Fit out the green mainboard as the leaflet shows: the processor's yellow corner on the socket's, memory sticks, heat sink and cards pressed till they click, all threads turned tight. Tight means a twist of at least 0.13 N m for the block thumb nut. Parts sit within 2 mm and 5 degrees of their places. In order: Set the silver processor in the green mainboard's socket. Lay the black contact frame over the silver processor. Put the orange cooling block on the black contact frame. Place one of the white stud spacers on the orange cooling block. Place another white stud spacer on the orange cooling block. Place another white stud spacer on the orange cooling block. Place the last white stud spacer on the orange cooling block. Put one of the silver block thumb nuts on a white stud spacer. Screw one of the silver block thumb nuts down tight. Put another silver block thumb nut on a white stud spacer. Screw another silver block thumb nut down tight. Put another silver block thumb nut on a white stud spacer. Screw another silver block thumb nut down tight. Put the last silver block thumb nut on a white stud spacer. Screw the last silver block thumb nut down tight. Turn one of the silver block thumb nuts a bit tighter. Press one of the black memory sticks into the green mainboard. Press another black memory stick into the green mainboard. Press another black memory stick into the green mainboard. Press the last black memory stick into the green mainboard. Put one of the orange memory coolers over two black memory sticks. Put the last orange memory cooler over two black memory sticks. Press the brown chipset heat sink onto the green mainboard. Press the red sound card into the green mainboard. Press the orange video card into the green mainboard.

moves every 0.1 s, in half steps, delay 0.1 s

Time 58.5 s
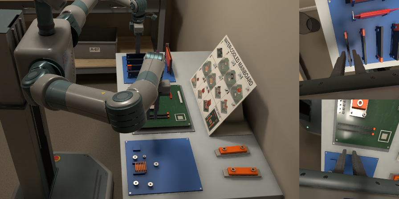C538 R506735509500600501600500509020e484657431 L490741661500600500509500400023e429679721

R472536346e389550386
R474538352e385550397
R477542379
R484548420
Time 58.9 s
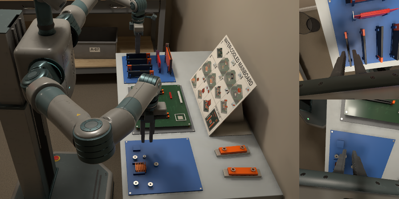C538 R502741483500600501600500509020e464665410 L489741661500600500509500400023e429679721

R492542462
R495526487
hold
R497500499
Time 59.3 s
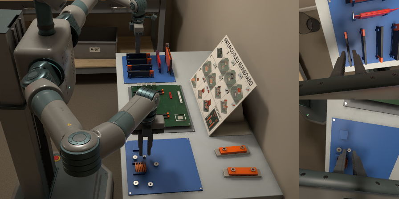C538 R500748476500600501600500509020e456671403 L490741661500600500509500400023e429679721

hold
hold
R498510501
R498524501
R497532499
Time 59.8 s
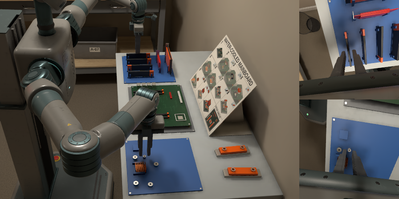C538 R500748475500600500600500509020e456671403 L490741661500600500509500400023e429679721

R497532499
R497520499
hold
hold
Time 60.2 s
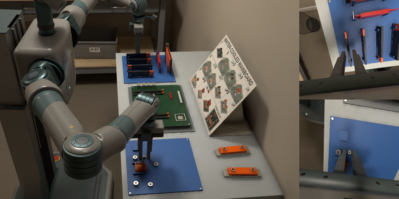C538 R500754475500600500600500509020e457674403 L490741661500600500509500400023e429679721

R498500501500500500489
hold
hold
hold
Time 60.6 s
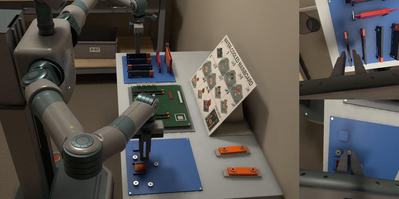C538 R500754476500600500600500509011e457674403 L490741661500600500509500400023e429679721

R499500498500500500497
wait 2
R498474505
R498450519
R500436558e544458534
R500442597e578448561
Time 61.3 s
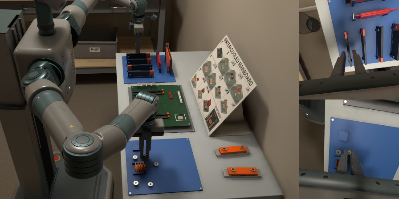C538 R500751477500600500600500509010e457672404 L490741661500600500509500400023e429679721

R502454631e605444588
R501464648
R500472655
R498474656502500499500e607458632
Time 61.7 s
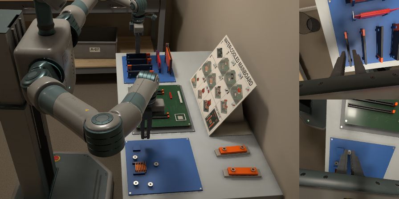C538 R501742497500600500600500509010e473663417 L490742661500600500509500400023e429679721

R498474656
R499474653
R499476648
R500484637e560476636
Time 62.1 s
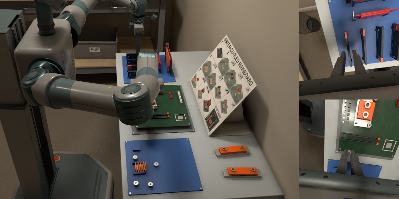C538 R501738524500600500600500509010e491656441 L490741661500600500509500400023e429679721

R499504599e543492602
R499524559
R497526521
hold
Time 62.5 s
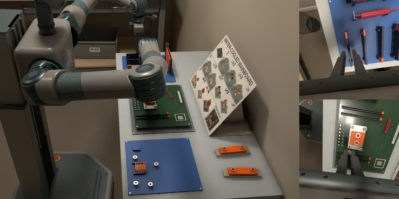C538 R501738544500600499600500509010e500654460 L490742662500600500509500400023e429679721

hold
R497498499
hold
R497500499
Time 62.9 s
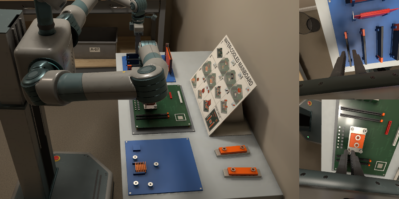C538 R501739545500600500600500509010e501655461 L490741661500600500509500400023e429679721

R498504496
R498508496
R498510496
R498512496
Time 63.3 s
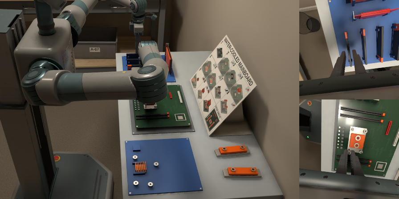C538 R501740545500600500600500509010e501655461 L490741661500600500509500400023e429679721

R499512498
R497512499
R497512499
R496512497
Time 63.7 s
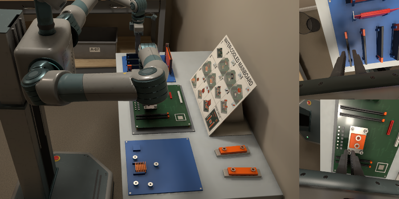C538 R501743545500600500600500509010e502657461 L490741661500600500509500400023e429679721

R499512498
R499512498
R499512498
R496510497
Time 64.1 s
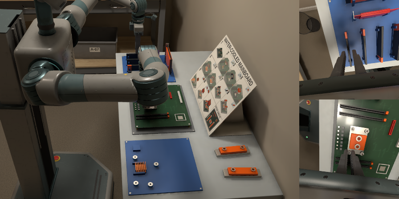C538 R501745545500600500600500509010e502658461 L490741661500600500509500400023e429679721

R496506497
hold
hold
R499502498500500500509
hold
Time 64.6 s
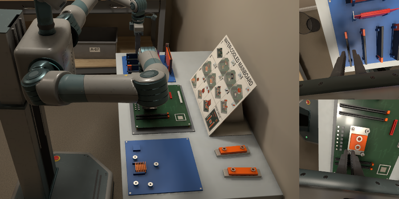C538 R501746545500600500600500509010e502659461 L490741661500600500509500400023e429679721

hold
hold
hold
hold
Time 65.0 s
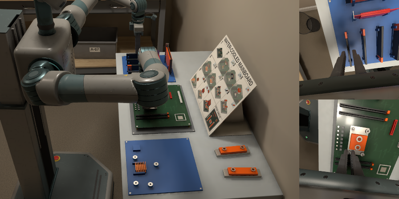C538 R501746544500600500600500509010e502659461 L489741661500600500509500400023e429679721

R497500499
hold
R497484499
R499462498
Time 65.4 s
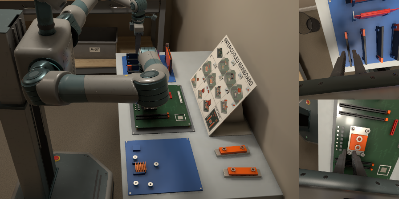C538 R501747545500600500600500509019e502660462 L490742661500600500509500400023e429679721

R501436493500498500500
R500414482500494500500
R502418456500484500511e468458454
R507444416500472500500
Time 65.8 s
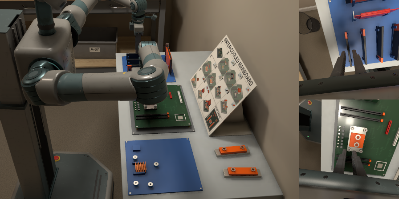C538 R502738544500600500599500511019e500655460 L490742661500600500509500400023e429679721

R513478379500460500500
R516506359500454500500
R519520351500450500500e431544373
R517524352498450501500
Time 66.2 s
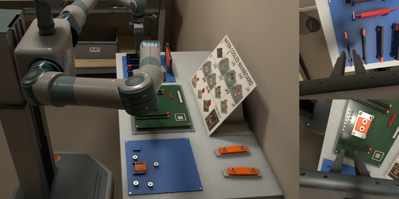C538 R504731526500600501595499531030e491655442 L490741661500600500509500400023e429679721

R518524354497448499500
R516524355497448499500
R517524352497448499500e410546402
R517526352500450500500e407540413
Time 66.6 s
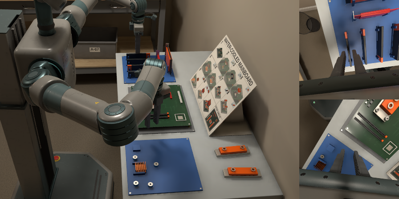C538 R507736501500600501581499559030e477663421 L489741661500600500509500400023e429679721

R517526357500452500500
R516528364500454500500
R512534391497462499500
R508540431497474499500
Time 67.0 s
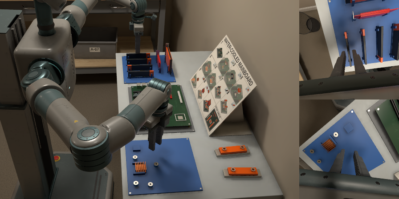C538 R510741475500600501560499580030e460671406 L489741661500600500509500400023e429679721

R503536467
R502522490
R499508498
hold
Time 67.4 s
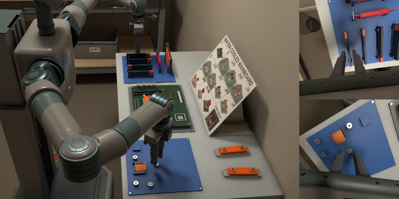C538 R511747466500600501551500586030e455675402 L490741661500600500509500400023e429679721

hold
hold
R498510501
R496524502
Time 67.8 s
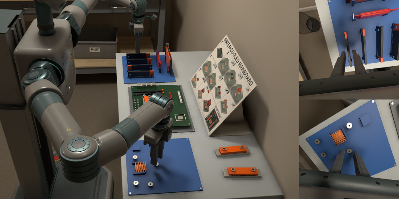C538 R511747466500600500551500586030e455675402 L490741661500600500509500400023e429679721

R496532502
R497532499
R497522499
hold
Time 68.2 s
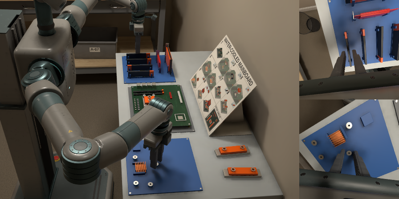C538 R511752467500600500551500586030e456677402 L490741661500600500509500400023e429679721

hold
R497498499500500500481
hold
hold
